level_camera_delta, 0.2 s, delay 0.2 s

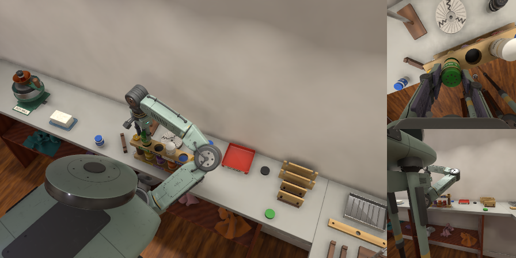R -229 1199 884, 0 100 0, 67 0 -74, 41. Base. Camera 1405, -1 80 60, 100 1 0

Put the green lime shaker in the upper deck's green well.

R501507500500500500494
